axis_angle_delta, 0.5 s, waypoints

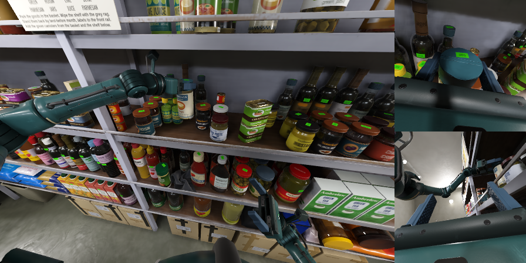R 357 -116 1046, 12 66 75, 99 -17 -1, 100. L 635 155 1292, 85 -48 -21, -49 -87 1, 70. Base. Head 10 35. Camera 116 16 1439, 81 14 -57, 17 -98 0

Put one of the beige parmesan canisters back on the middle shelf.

right position: 0.0 0.0 0.0
left position: 7.1 -1.3 0.5; rotation: -0.07 0.02 1.00 5.8; gripper: 6.1
base: 0.0 0.0 0.0
